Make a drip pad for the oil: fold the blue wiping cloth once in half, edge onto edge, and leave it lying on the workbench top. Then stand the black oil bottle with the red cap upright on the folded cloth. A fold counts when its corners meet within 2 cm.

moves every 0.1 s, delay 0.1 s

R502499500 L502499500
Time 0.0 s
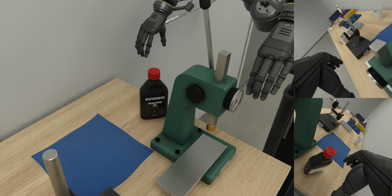C536 R505599453500600500434500425081t513490603i518589604m503590605r489590602l476588586e568536525 L557572364500600500566500575081t513510603i518411604m503410605r489410602l476412586e643514355

hold
Rt500501500i500499500m500499500r500499500l500499500
R502498497499500501500t500506501i500494501m500493500r500493500l500495503
R502496492498500501500t500511501i500488501m500488500r500488500l500492504
R503491482496501501500t500508501i500493501m500488500r500488500
R505486471494501502500t500506500i500495500m500495500r500495500l501494503
R506484463492501503500t500501500i500500499r500497500l500498501
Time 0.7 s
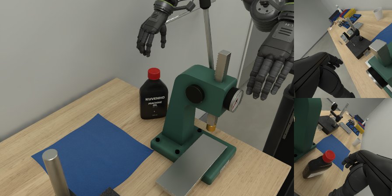C536 R505597449499600497434497425067t513499605i518579606m503578605r490578602l476580590e567536524 L557572364500600500566500575081t513510603i518411604m503410605r489410602l476412586e643514355

R506485459491501503500t500513501i500493501m500498500l500498501
R505489465492501502500t500503500i500498500
R504494474494501501500t500510500i500495500m500497500
R502497486496501501500t500496499i500502499m500499500
R502499494i500501500
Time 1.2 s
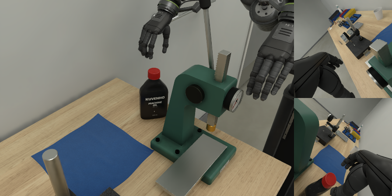C536 R507592433496599487433488427054t513508605i518574605m503575605r490576602l476578591e561533519 L557572364500600500566500575081t513510603i518411604m503410605r489410602l476412586e643514355

hold
hold
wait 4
R503498500
hold
hold
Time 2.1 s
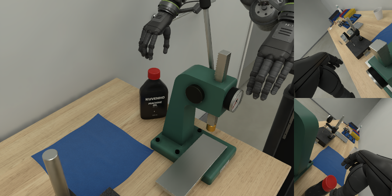C536 R507592433496599485433486427060t513503604i518576606m503575605r490576602l476578591e561532519 L557572364500600500566500575081t513510603i518411604m503410605r489410602l476412586e643514355

hold
R502505499501501501500
R502513498502502502500
R502522497502503502500e492490487
R502527496502503502500
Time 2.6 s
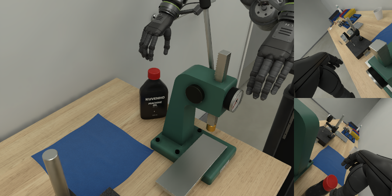C536 R507594432495599487432486428060t513503604i518576606m503575605r490576602l476578591e560531517 L557572364500600500566500575081t513510603i518411604m503410605r489410602l476412586e643514355

R501527496502502502500
R501525497
R500521498
R500516498
R501510498
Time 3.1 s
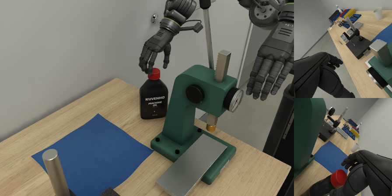C536 R507605431492599489430487430060t513503604i518576606m503575605r490576602l476578591e554534515 L557572364500600500566500575081t513510603i518411604m503410605r489410602l476412586e643514355

hold
hold
Rt500504500i500498500m500497500r500497500l500497501
Rt500506500i500496500m500495500r500495500l500495501
Rt500506500m500495500r500495500
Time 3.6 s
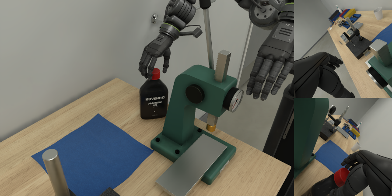C536 R506608430492599489430487430059t513503604i518575606m503575605r490576602l476577591e552537515 L557572364500600500566500575081t513510603i518411604m503410605r489410602l476412586e643514355

Rt500506500i500496500m500495500r500495500l500495500
Rt500505500i500496500m500495500r500495500l500496500
Rt500505500i500496500m500495500r500495500l500496500
Rt500504500i500496500m500499500r500495500l500496500
Rt500504500i500495500m500501500r500495500l500496500
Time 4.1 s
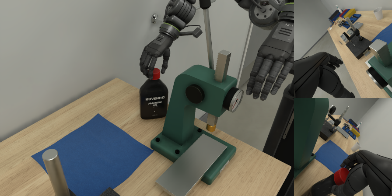C536 R506608430492599489430487430044t513512604i518569606m503568605r490568602l477569592e552537515 L557572364500600500566500575081t513510603i518411604m503410605r489410602l476412586e643514355

R502499501t500504500i500495500m500501500r500495500l500496500
Rt500504500i500495500r500495500l500495500
Rt500503500i500494500r500499500l500495500
Rt500503500i500494500r500501500l500495500
Rt500503500i500499500l500495500
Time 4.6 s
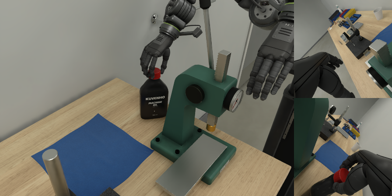C536 R506608430492599489430487430036t513517604i518562606m503568606r490562602l476562592e552537515 L557572364500600500566500575081t513510603i518411604m503410605r489410602l476412586e643514355

Rt500501500i500498500m500499500r500499500l501499500
Rt500506499i500494499m500497500
Rt501512497i500490498m500496499
R502498500t501509498i500492498m500498499r500498499l500501500
R502494500t501509498m500498499r500497499
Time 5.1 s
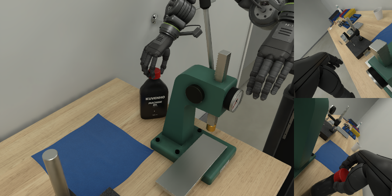C536 R506608430492599489430487430032t513519604i518561606m503566605r489562602l477559592e552537515 L557572364500600500566500575081t513510603i518411604m503410605r489410602l476412586e643514355

R502489500t501511498i499492498
R501481500t501514497i499491498m500497500r500498500
R502476500t501516496i499490498e512479494
R502476500t501518494i499489497m500497499r501498500e513479494
R502478501t501520494i500488497m500496499r501497499e512483495
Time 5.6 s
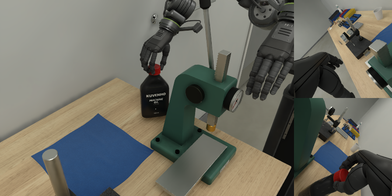C536 R506603430492599489430487430031t513520604i518560605m503566605r489561602l477560592e555533514 L557572364500600500566500575081t513510603i518411604m503410605r489410602l476412586e643514355

R501485501e507490497
Rt501521494i500485496m500494499l500498500e503496498
hold
R502498500
hold
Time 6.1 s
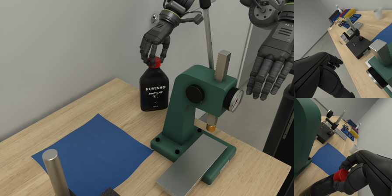C536 R506598431492599489430487430029t513520604i519559605m503565605r490561602l477559592e558528513 L557572364500600500566500575081t513510603i518411604m503410605r489410602l476412586e643514355

hold
hold
R503498500
hold
hold
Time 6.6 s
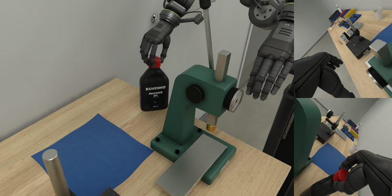C536 R506598431492599489430487430029t513520604i519559605m503565605r490561602l477558592e558528513 L557572364500600500566500575081t513510603i518411604m503410605r489410602l476412586e643514355

hold
hold
R500497495500498500500
R497496488500496500500
R490495477500491501500
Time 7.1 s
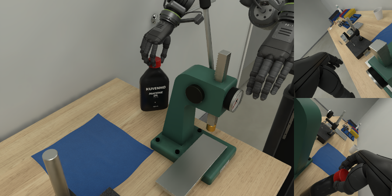C536 R506598430492599489431487429029t513520604i519559605m503565605r490561602l477558592e558528513 L557572364500600500566500575081t513510603i518411604m503410605r489410602l476412586e643514355

R484494466500487501500
R478493458499484501500e458527481
R475493454499482500500e454534476
R477494452499483500500e457529469
R482495451499484500500e465517463
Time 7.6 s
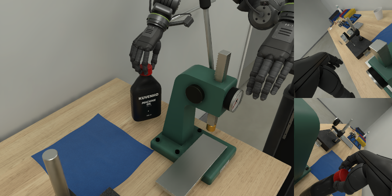C536 R498596415494599489446487417029t513520604i519559605m503565605r490561602l477558592e543536506 L557572364500600500566500575081t513510603i518411604m503410605r489410602l476412586e643514355

R490496451499487501500
R497496451499490501500
R502497452499492501500
R505498453499493501500
R506499454498493501500
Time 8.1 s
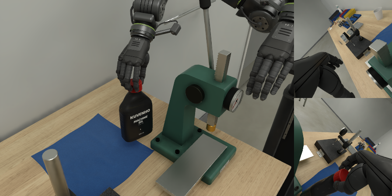C536 R493596394497599488463488408029t513520604i519559605m503565605r490561602l477558592e531538488 L557572364500600500566500575081t513510603i518411604m503410605r489410602l476412586e643514355

R506499454499494501500
R507499453499494500500
R508499453499494500500
R509499454499494500500
R508499457499495501500t501522493i498486496m501495499
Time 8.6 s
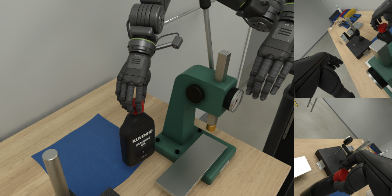C536 R495596373499599487472487405029t513520604i519559605m503565605r490561602l477558592e527538469 L557572364500600500566500575081t513510603i518411604m503410605r489410602l476412586e643514355

R507498465499496501500
R506498476499497501500
R504498487
R503497495
hold
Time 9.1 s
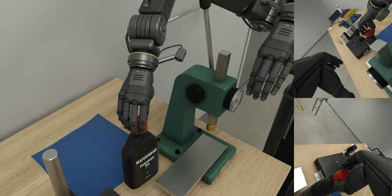C536 R496597359499599487477487403029t513520604i517559605m504565605r490561602l477558592e526540456 L557572364500600500566500575081t513510603i518411604m503410605r489410602l476412586e643514355

hold
hold
hold
hold
hold
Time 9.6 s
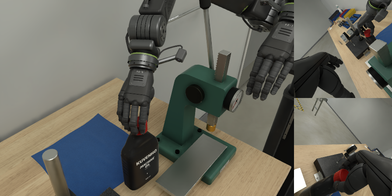C536 R497597359499599486478486404029t513520604i517559605m504565605r490561602l477558592e526540456 L557572364500600500566500575081t513510603i518411604m503410605r489410602l476412586e643514355

R501502501
R499507501
R497514501500501500500
R495518501
R496517501
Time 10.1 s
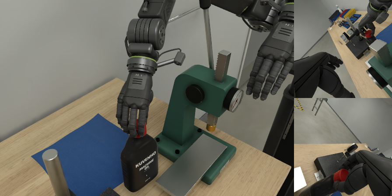C536 R496599359499599486477487404029t513520604i517559605m504565605r490561602l477558592e526541456 L557572364500600500566500575081t513510603i518411604m503410605r489410602l476412586e643514355

R498513501
R501509500
R502507500
R503506500
R502506501
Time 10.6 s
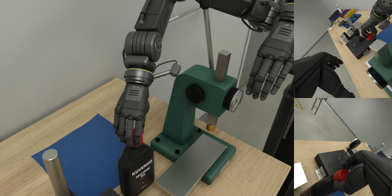C536 R494606359499599486477487404029t513520604i517559605m504565605r490561602l477558592e524545455 L557572364500600500566500575081t513510603i518411604m503410605r489410602l476412586e643514355

hold
hold
hold
hold
R502502500t501517495i500490498m500496500r500498500
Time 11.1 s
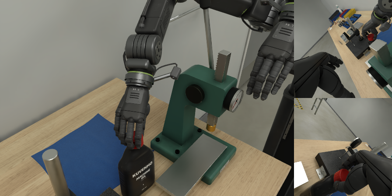C536 R494608359499599486477486404029t513520604i517559605m504565605r490561602l477558592e524545454 L557572364500600500566500575081t513510603i518411604m503410605r489410602l476412586e643514355

Rt500506499i500496500m500499500r500499500
Rt500499500i500501500m500501500r500501500l500501500
Rt500498500r500501500l500502500
Rt500498500i499501500m500501500r500502500l500503500
Rt500498500i500502500m500502500r500502500l500503500
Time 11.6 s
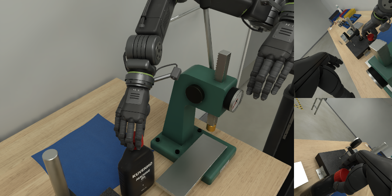C536 R494608359499599486477486404033t513519604i518561606m504566605r489562602l477559592e524546454 L557572364500600500566500575081t513510603i518411604m503410605r489410602l476412586e643514355

Rt500493500i500507500m500506500r500506500l500507500
Rt500488500i500513499m500511500r501512500l500514500
Rt500487500i500513499m500512500r501513500
Rr500508500l501508499
Rm500502500r500502500l500504499
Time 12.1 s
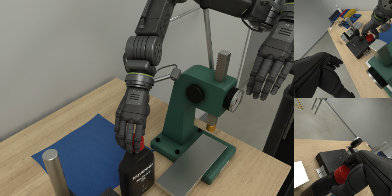C536 R494609359499599486477486404054t513508604i518573605m504577605r490574602l477573592e524546454 L557572364500600500566500575081t513510603i518411604m503410605r489410602l476412586e643514355

Rm500498500
R501498500i500499500m499496500
R502492501
R502485502
R502475504m500499500
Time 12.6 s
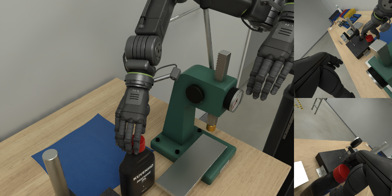C536 R494608359499599486477487404061t513503604i518576605m503577605r490576602l477577591e524545454 L557572364500600500566500575081t513510603i518411604m503410605r489410602l476412586e643514355

R502470504
R502470504
R502476503
R502485502
hold
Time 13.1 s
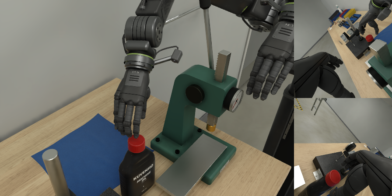C536 R494597360499599486477486404060t513503604i518576605m503576605r490576602l477577591e525542457 L557572364500600500566500575081t513510603i518411604m503410605r489410602l476412586e643514355

hold
hold
R499500504501502500500t500503500i500496500m500497500r500497500l500497501
R494501510502504500500t500504501m500499500
R486503519505508500500t500512500i500493501m500497500r500497500e503494502
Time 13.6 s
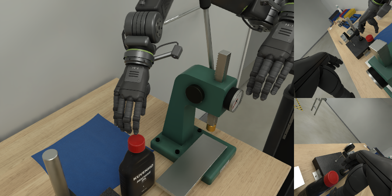C536 R494595361499599487476487404059t513504604i518575605m503575605r490576602l477577591e526541458 L557572364500600500566500575081t513510603i518411604m503410605r489410602l476412586e643514355

R479506527507511499500t500502500i500498501m500499500e503493504
R472509535508515499500t500508499i500495500m500497499
R468513540507517499500t500495500i500502500m500499500
R467517543506519500500t500496500
R467520543504519500500
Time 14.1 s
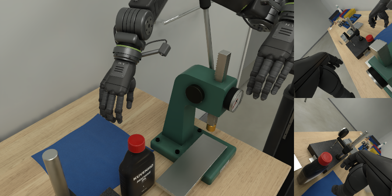C536 R484599373499600496459496409046t513512604i518568605m503572605r490573602l476574592e527538461 L557572364500600500566500575081t513510603i518411604m503410605r489410602l476412586e643514355

R468522543502520500500
R469524543501520500500
R470525542500520501500e500501505
R470525542500520501500e500501502
R472524539500519501500
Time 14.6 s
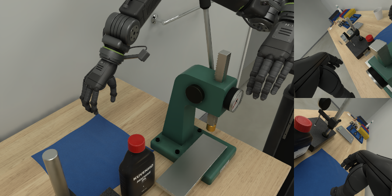C536 R469609393499600499434499425053t513507605i518572606m503572605r490573602l476574592e526539467 L557572364500600500566500575081t513510603i518411604m503410605r489410602l476412586e643514355

R476521535499517501500
R482516526499513501500
R489510518500508501500
R495505509500504501500
hold
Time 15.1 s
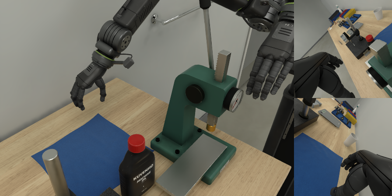C536 R458618406498600498418497442053t513507605i518572606m503572605r490573602l476574592e526540467 L557572364500600500566500575081t513510603i518411604m503410605r489410602l476412586e643514355

R501499501500501500500
hold
hold
R502499500
R502501500
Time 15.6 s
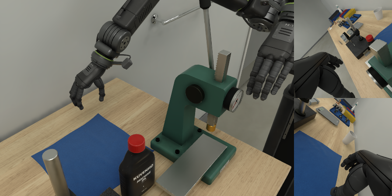C536 R457619407498600498417497444053t513507605i518572606m503572605r490573602l476574592e526540467 L557572364500600500566500575081t513510603i518411604m503410605r489410602l476412586e643514355

R502504500e500506497 Le500505501
R502509500e500511497 L502499500e500509501
R502513500e500516498 Le501514502
R502516500e499520499 Le502516502
R502519500e499523500 Le502518503
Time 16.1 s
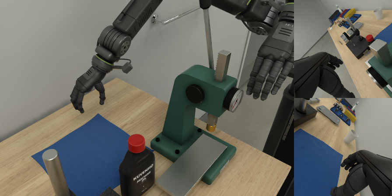C536 R457623407498600498417497444053t513507605i518572606m503572605r490573602l476574592e526543466 L557572364500600500566500575081t513510603i518411604m503410605r489410602l476412586e644516355

R502521500e499525500 Le502520503
R502522500e499526499 Le501521504
R502522500e499526499 Le501522504
R502522500e499525499 Le500521504
R502521500e499524499 Le500520504
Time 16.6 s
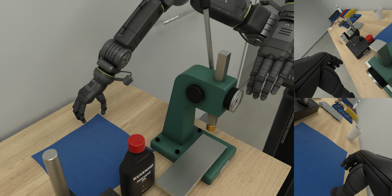C536 R458633407498600498417497444053t513507605i518572606m503572605r490573602l476574592e526553467 L557572364500600500566500575081t513510603i518411604m503410605r489410602l476412586e645525357

R502519500e499522499 Le499518504
R502516500e499519499 Le499516503
R502511500e499515499 L501500500e498513503
R502507500e499511499 Le498509502
hold
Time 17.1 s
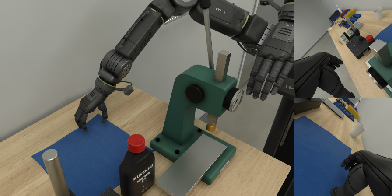C536 R458641407498600498417497444053t513507605i518572606m503572605r490573602l476574592e526561467 L557572364500600500566500575081t513510603i518411604m503410605r489410602l476412586e646532359

hold
hold
R501504501
R500509501
R500513501
R500514500
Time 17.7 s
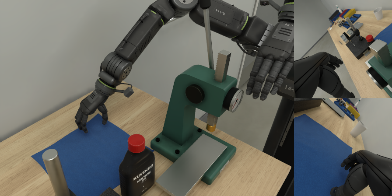C536 R457643407498600498417497444053t513507605i518572606m503572605r490573602l476574592e526563466 L557572364500600500566500575081t513510603i518411604m503410605r489410602l476412586e646533359

R501514500
R501511500
R502507500
hold
hold
